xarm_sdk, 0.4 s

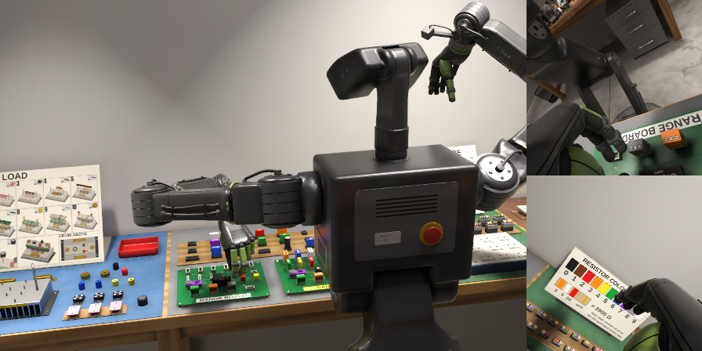R 424 -284 469, 0 0 -100, 100 0 0, 96, tips 15 -12 123, 21 106 124, 4 106 125, -13 107 122, -28 104 102. L 343 303 57, -4 -2 -100, 94 34 -4, 20, tips 15 -29 124, 25 -64 126, 6 -64 125, -10 -40 62, -22 -39 56. Base. Camera -997 371 753, 94 -11 -31, -13 -99 -5
right.set_servo_cartesian([424.3, -283.7, 469.3, -179.9, -0.2, 90.1])
right.set_gripper_position(850)
right.move_thumb(15.0, -12.0, 123.1)
right.move_index(21.1, 105.6, 124.2)
right.move_middle(4.0, 106.3, 125.3)
right.move_ring(-12.5, 106.7, 121.6)
right.move_little(-28.1, 104.4, 102.2)
left.set_servo_cartesian([343.2, 302.7, 57.2, -177.7, 0.3, 109.7])
left.set_gripper_position(176)
left.move_thumb(15.0, -29.1, 124.2)
left.move_index(24.9, -64.2, 125.8)
left.move_middle(5.6, -63.7, 125.4)
left.move_ring(-9.7, -40.2, 61.6)
left.move_little(-21.9, -39.5, 56.3)
base.move(0.0, 0.0, 0.0)

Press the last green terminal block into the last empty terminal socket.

right.set_servo_cartesian([424.1, -283.5, 469.2, -179.9, -0.2, 90.1])
right.move_thumb(14.9, -12.0, 123.1)
left.set_servo_cartesian([400.0, 279.0, 57.3, -177.9, 0.7, 146.0])
left.set_gripper_position(179)
left.move_thumb(14.9, -29.4, 123.9)
left.move_index(24.3, -64.4, 125.5)
left.move_middle(5.6, -63.7, 125.3)
left.move_ring(-9.8, -40.1, 65.1)
left.move_little(-20.9, -39.0, 59.2)
base.move(0.0, -0.1, 0.0)
